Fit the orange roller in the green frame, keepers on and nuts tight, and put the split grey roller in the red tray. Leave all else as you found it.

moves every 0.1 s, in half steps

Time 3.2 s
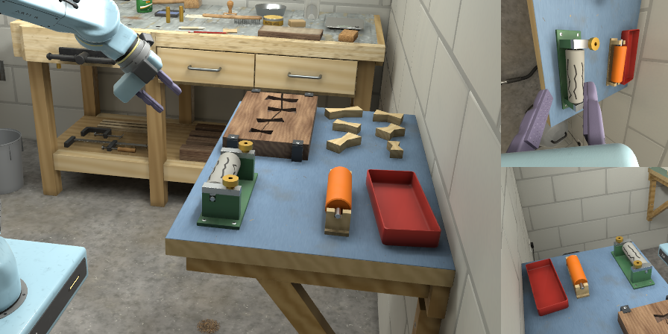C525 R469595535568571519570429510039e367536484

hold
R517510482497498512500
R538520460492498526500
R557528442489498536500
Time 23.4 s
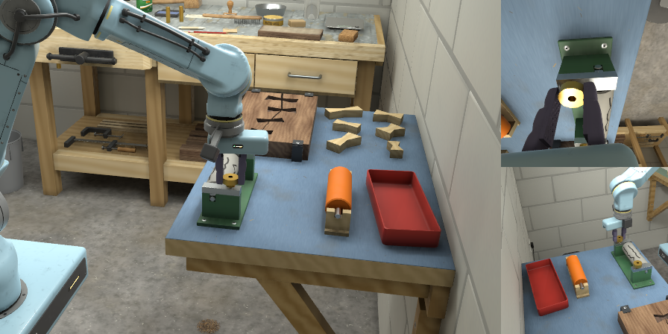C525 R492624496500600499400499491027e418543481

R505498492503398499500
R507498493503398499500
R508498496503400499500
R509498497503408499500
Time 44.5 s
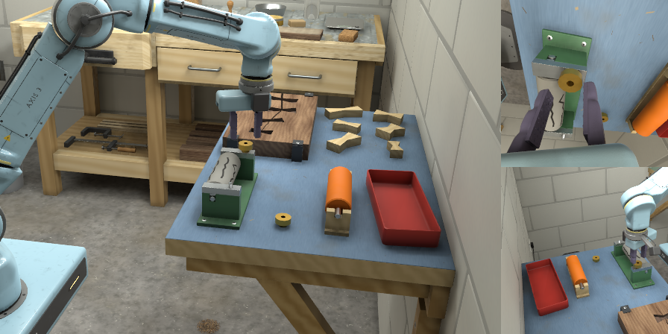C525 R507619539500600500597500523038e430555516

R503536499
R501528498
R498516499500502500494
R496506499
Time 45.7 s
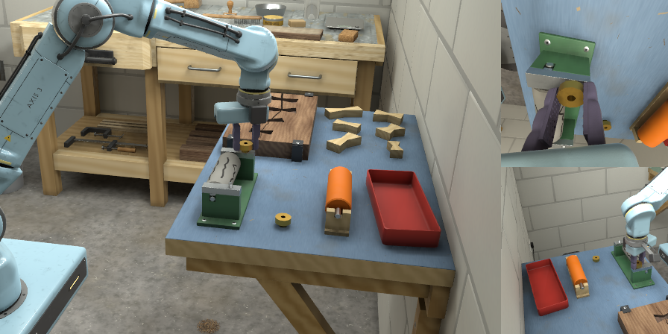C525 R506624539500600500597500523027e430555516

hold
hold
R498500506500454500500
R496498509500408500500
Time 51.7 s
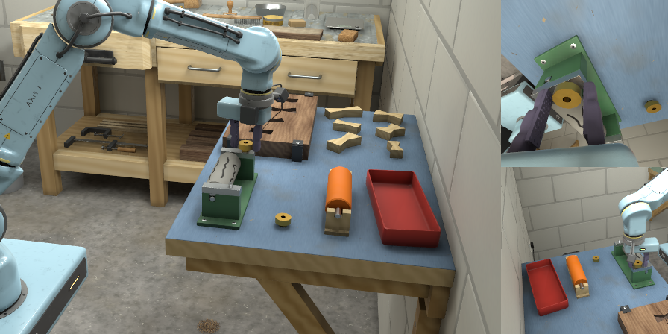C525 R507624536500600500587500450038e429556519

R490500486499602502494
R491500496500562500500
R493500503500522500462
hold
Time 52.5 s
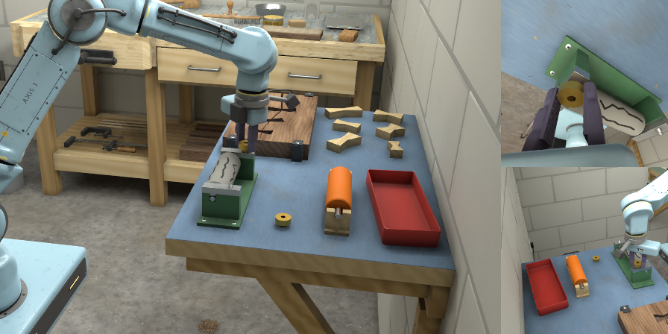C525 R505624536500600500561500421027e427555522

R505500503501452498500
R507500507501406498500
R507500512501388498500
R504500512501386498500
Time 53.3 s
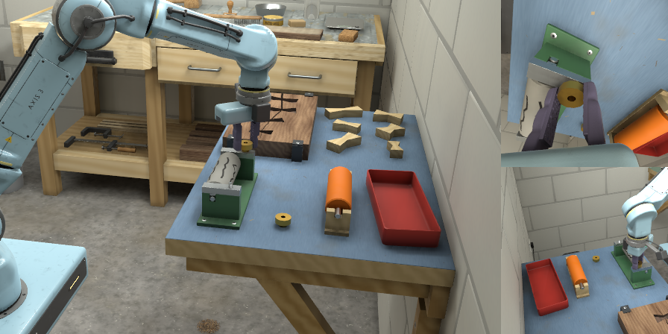C525 R506624540499600500582501557027e431555514

R493500507501390498500
R489498505501390498500
R489498502502388497500
R488498500504390498500
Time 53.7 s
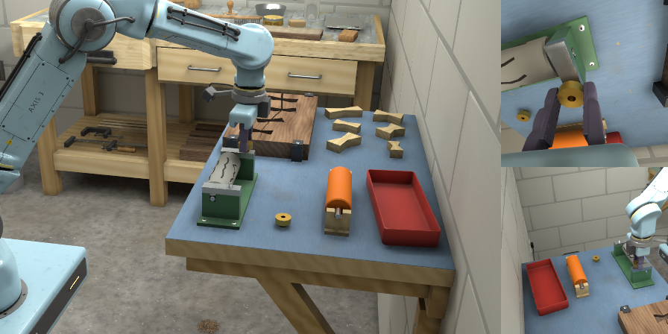C525 R503624542499600499512501599027e431554510

R489498498503390499500
R489498495503394499500
R490498493504396498500
R491498492504394498500
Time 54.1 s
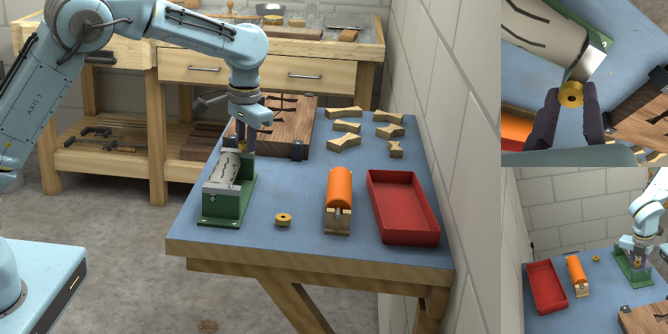C525 R501624541500600499437500577027e431552504

R493498488503394499500
R496498488503392499500
R499498487503396499500
R499498487503396499500
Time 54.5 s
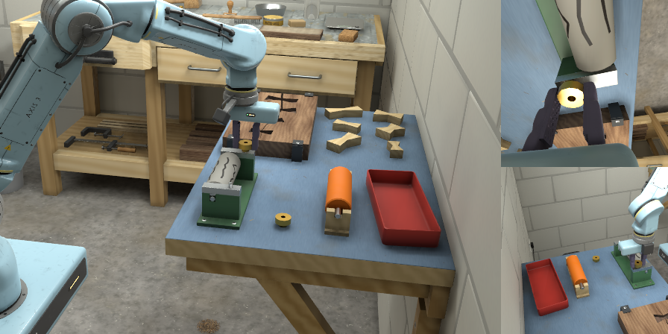C525 R500624539500600499400500508027e432552499

R502498487503398499500
R503498488503400499500
R505498489503398499500
R508498491503400499500
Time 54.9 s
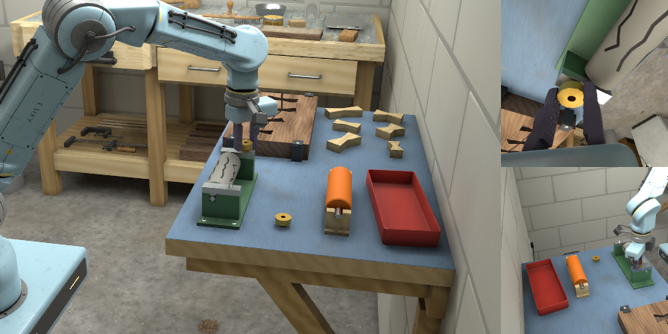C525 R500624536500600499423499436027e434552494

R508498491503400499500
R510498492503400499500
R511498495503404499500
R507498497503436499500
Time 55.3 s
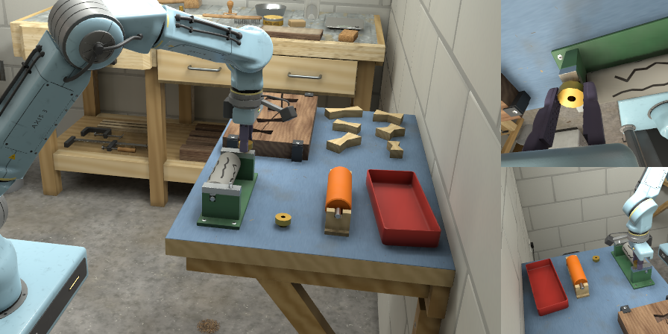C525 R502624535500600499478499402027e437554490

hold
hold
hold
R498498499503500499511
hold
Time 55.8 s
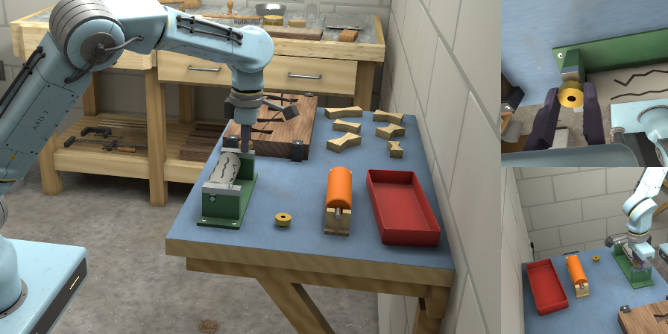C525 R503624535500600499489499401028e438555489

R500498500
hold
R499500497500508500500
R496500492500522500500
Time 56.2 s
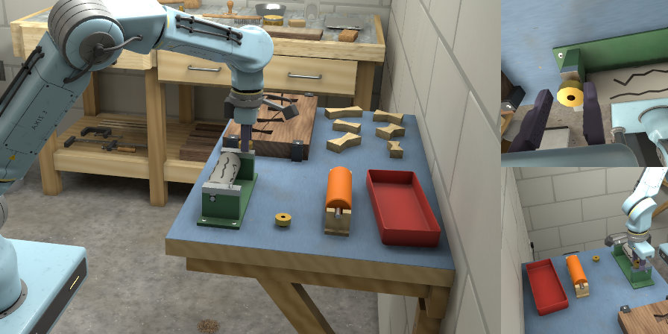C525 R503624535500600500486500401038e438554489

R492500495500546500500
R487500501499576502500
R487500508499596502500
R488500511500602500500
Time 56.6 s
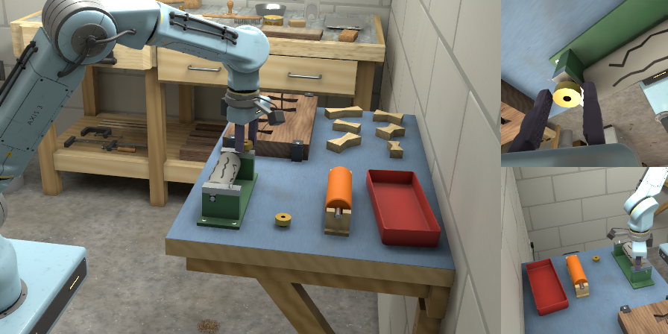C525 R500624535500600500438500421038e434552491

R490500512500602500500
R493500514499604502500
R495500516499602502500
R497500515500600500500
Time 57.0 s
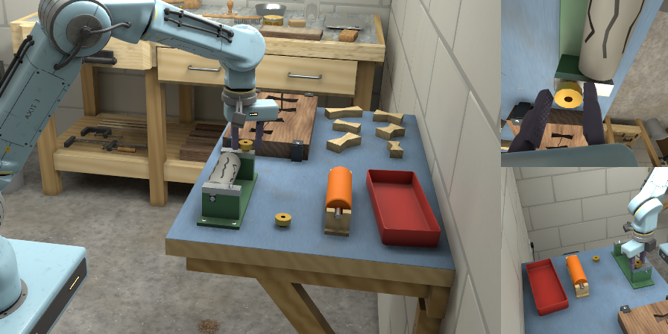C525 R499624537499600500402499478038e432551497

R502500516500604500500
R506500516499606502500
R506500516499604502500
R510500514499606502500
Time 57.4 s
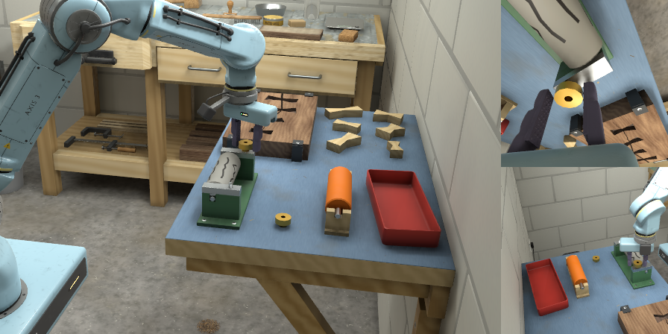C525 R499624541500600501421500561038e431551502

R514500512499608502500
R516502508499610502500
R517502504499610502500
R516500501499610502500
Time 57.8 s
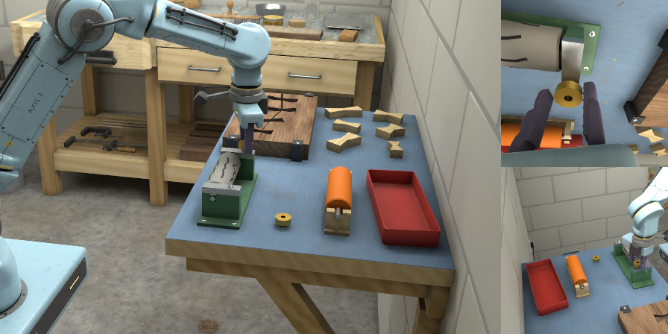C525 R503624543500600500492500600038e431553508

R516500498499606502500
R516500494499608502500
R515502491499610502500
R512502489499608502500
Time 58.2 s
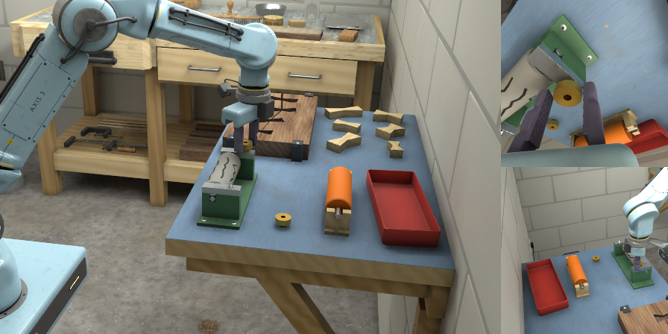C525 R506624542499600500567500574038e432555513

R509500487500606500500
R507500486500608500500
R504500483499608502500
R501500484499608502500
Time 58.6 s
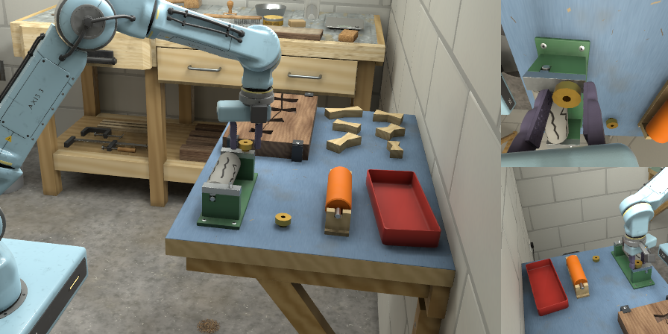C525 R508624539500600500599500512038e431556516

R497500483499610502500
R493500486499610502500
R490502486499602502494
R492500495500566500500
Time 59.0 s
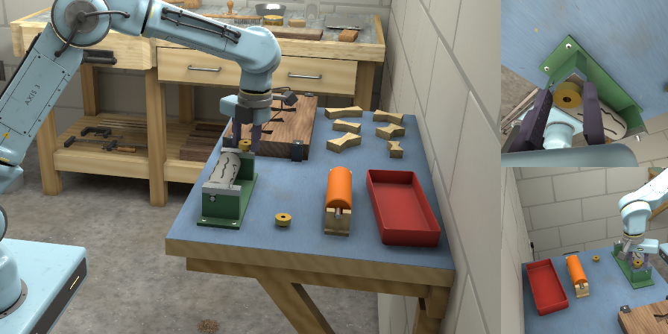C525 R506624535499600500570500429038e428555520

R493500503500526500462
R495500504
hold
hold
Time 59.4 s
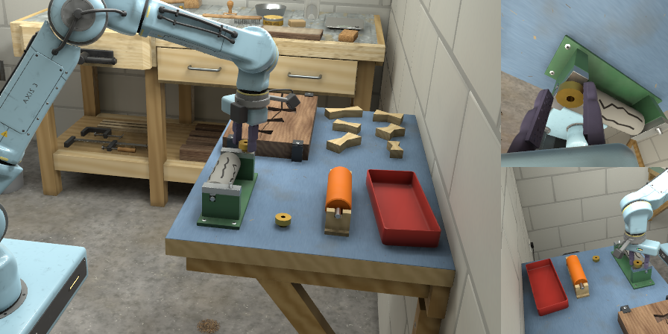C525 R505624536500600500561500421037e427555521

hold
hold
hold
hold
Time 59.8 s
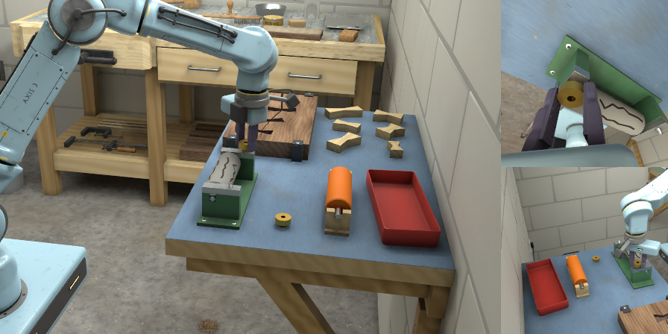C525 R505624536499600500561500421027e427555521

hold
hold
R505500503501452498500
R507500507501406498500
R508500510501392498500
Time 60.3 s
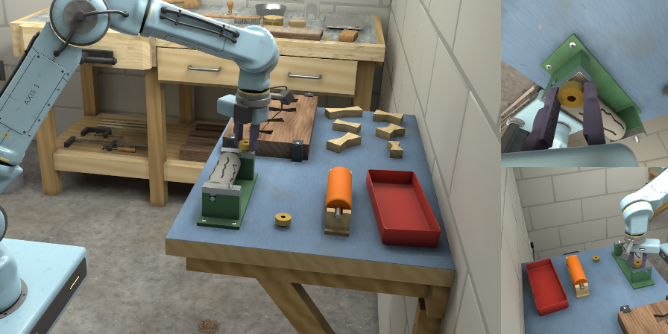C525 R506624537499600500585501447027e428555519

R505500511501390498500
R502500511502390497500
R500498512502388497500
R495498511501386498500
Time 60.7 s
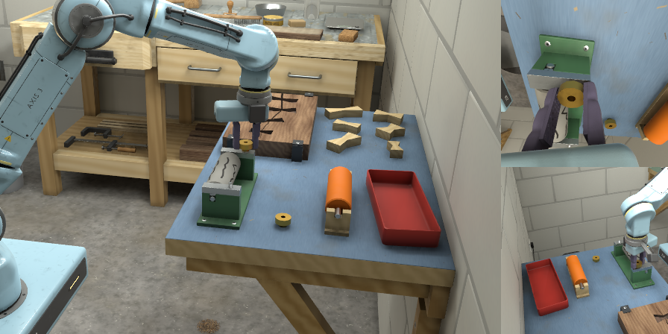C525 R506624539499600500596501527027e430555515

R493498510501386498500
R493498507501390498500
R489498505504388498500
R489498502504390498500
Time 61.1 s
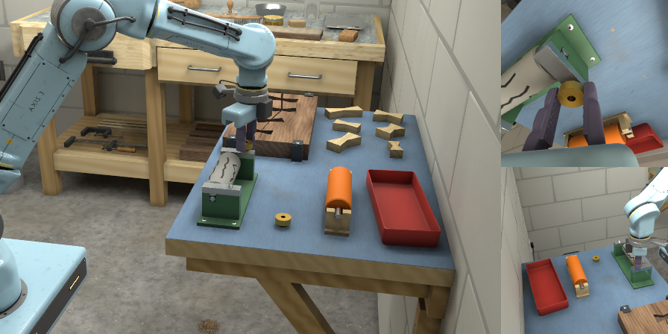C525 R504624542499600500543501590027e431554510

R488498500501388498500
R489498498501392498500
R489498495504394498500
R490498493504394498500
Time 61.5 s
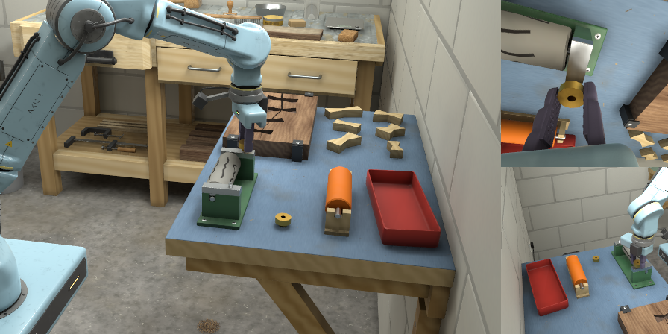C525 R502624542500600499462500593027e431553505

R491498492503394499500
R493498488503394499500
R496498488503394499500
R497498486503394499500
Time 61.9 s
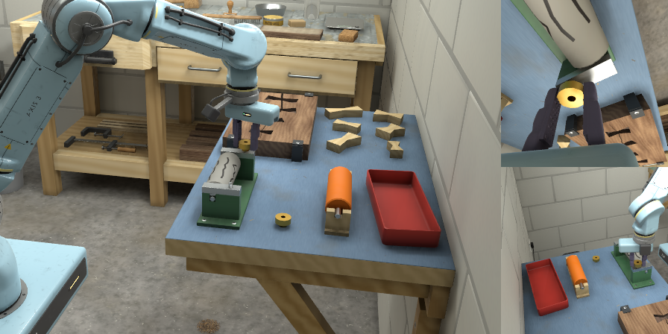C525 R500624540500600499407500536027e432552500

R499498487503398499500
R502498487503398499500
R503498488503400499500
R506498487503400499500
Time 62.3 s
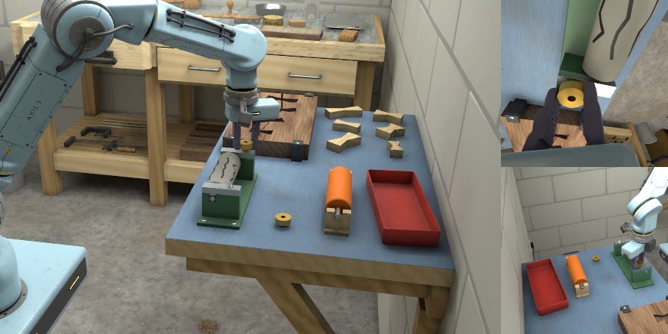C525 R500624537500600499405500470027e433552495

R507498490503400499500
R508498491503400499500
R512498493503398499500
R511498495503404499500
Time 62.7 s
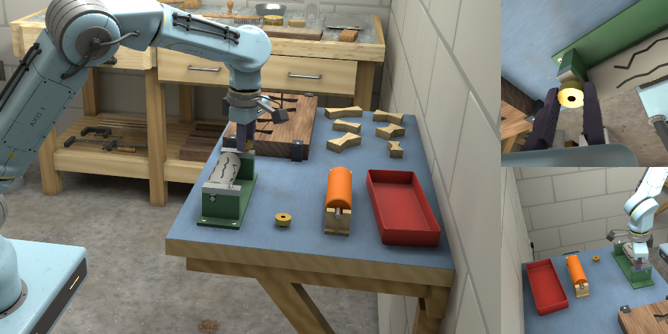C525 R501624536500600499453499412027e437554490

R507498497503438499500
R504498498503476499500
hold
hold
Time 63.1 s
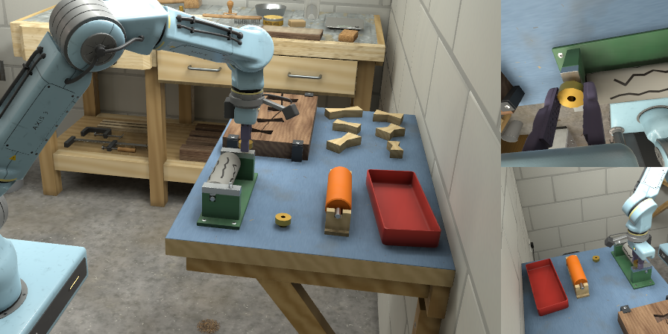C525 R503624535500600499489499401027e438555489

R501498498503502499511
hold
hold
hold
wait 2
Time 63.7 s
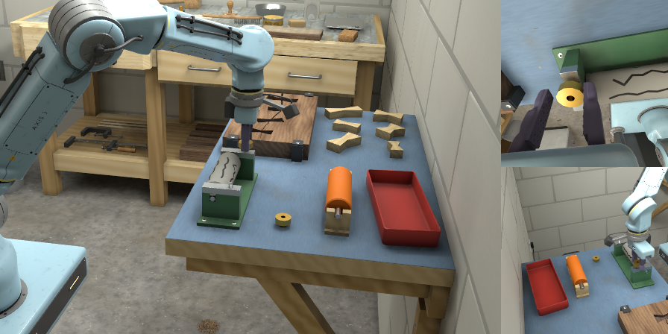C525 R503624535500600500488500401038e438555488

R497500501500502500500
R495500497500514500500
R494500494500532500500
R491500496499562502500
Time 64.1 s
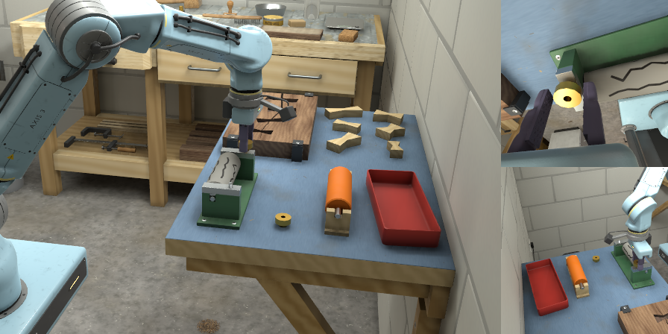C525 R502624534500600500470500404038e437554489

R487500506499588502500
R486500510500600500500
R488500511500604500500
R491500513499602502500
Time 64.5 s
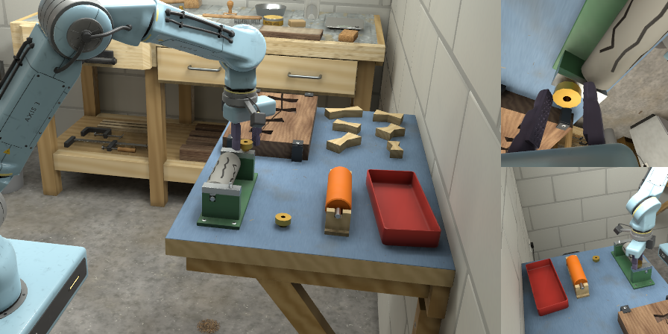C525 R499624536500600500413500450038e433552493

R495500516499602502500
R497500515500604500500
R499500516498604499500
R503500517499602502500
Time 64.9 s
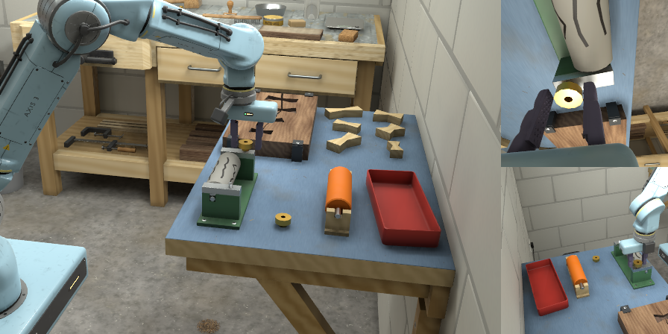C525 R499624539500600500401500517038e431551498

R506500516499602502500
R510500511499604502500
R511500512499608502500
R513500509499610502500
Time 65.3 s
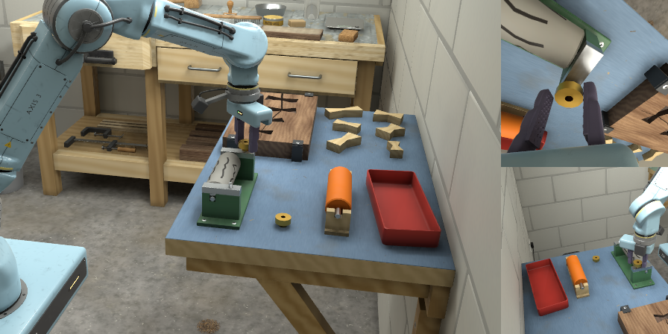C525 R501623542500600500452500588038e431552504

R516500508499608502500
R517502504499608502500
R517502499499608502500
R516500494500606500500
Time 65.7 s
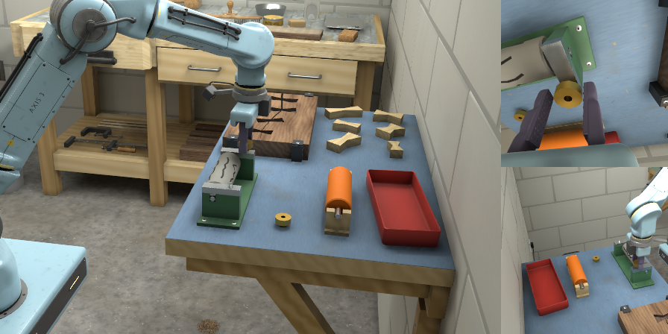C525 R504624543500600500531500595038e432554509

R516500494500608500500
R514500490499610502500
R510502488499606502500
R508500484499608502500
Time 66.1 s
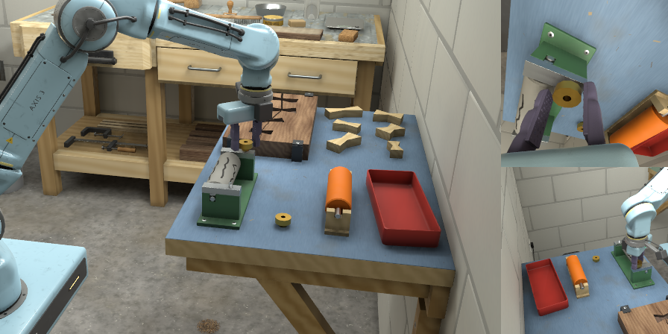C525 R507624540500600500591500542038e432555514

R505500484499608502500
R503500485499610502500
R498500484499608502500
R494500484500608500500
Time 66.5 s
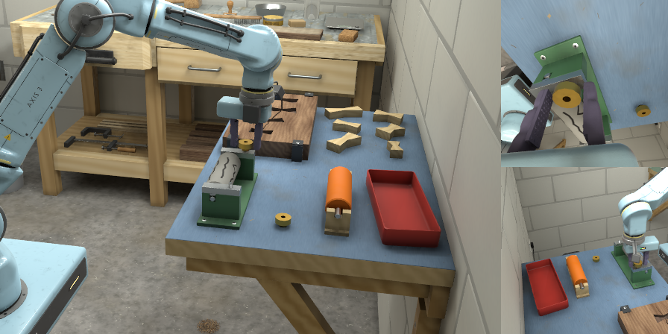C525 R507624537500600500592500461038e430556518

R491502485500608500500
R490500489499588502494
R494500498499544502500
R495500504500510500462
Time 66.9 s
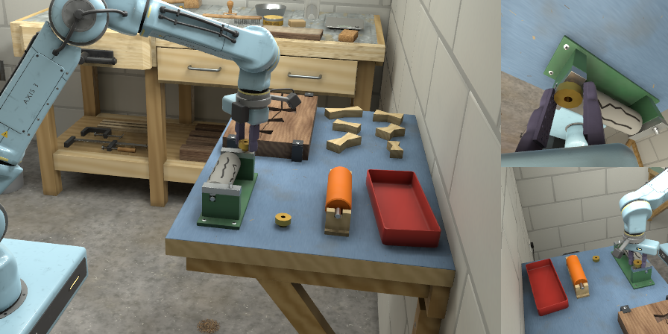C525 R506624535499600500561500421030e427555521

hold
R500500500
hold
hold
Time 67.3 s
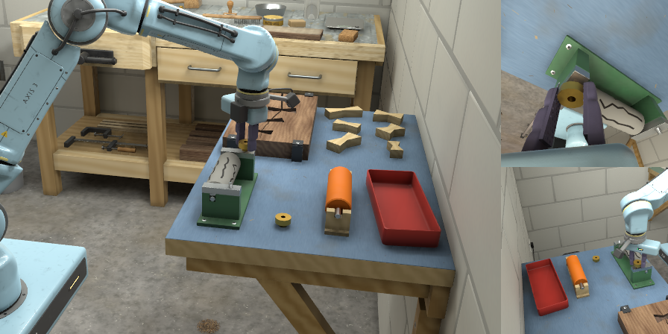C525 R505624536500600500562500421027e427555521

hold
R503500502501452498500
R507500507501406498500
R506500509501392498500
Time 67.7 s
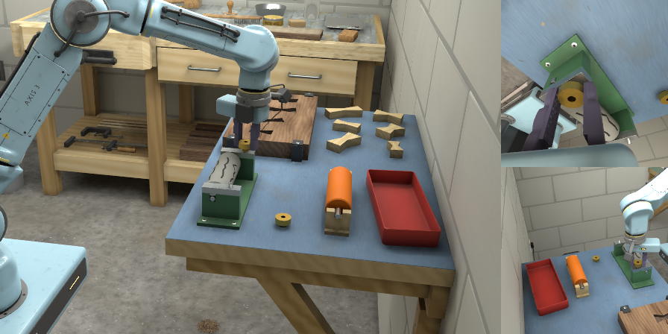C525 R506624537499600500590501456027e428555519

R503500509501386498500
R501500510501388498500
R498500511501386498500
R496500509501386498500
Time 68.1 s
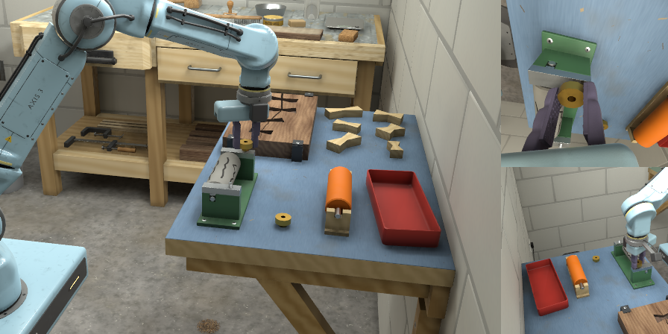C525 R506624540499600500596501528027e431555515

R495500508501388498500
R493498507502386497500
R491498503504388498500
R490498501503388499500
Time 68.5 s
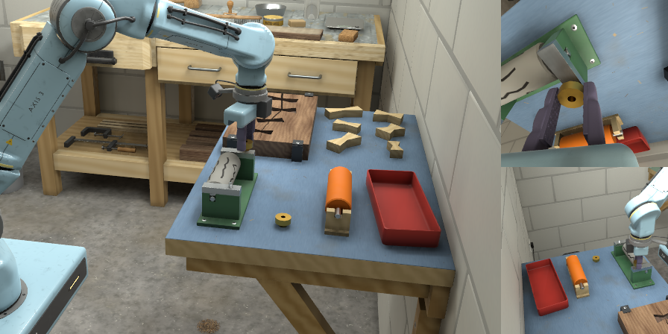C525 R504624542499600500533501594027e431554510

R488498500501390498500
R489498498502390497500
R491498496504392498500
R491498492504392498500
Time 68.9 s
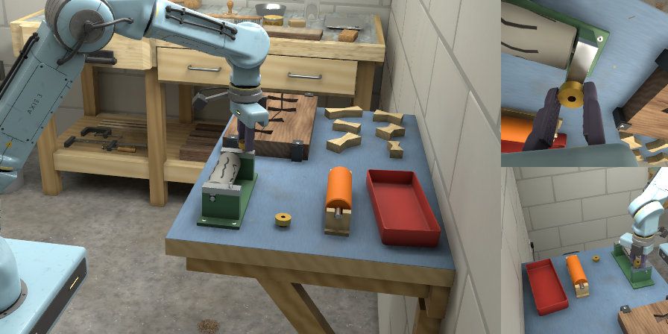C525 R502624542499600499462501592027e431553505

R492498490503394499500
R495498489503392499500
R496498488503394499500
R498498489503394499500
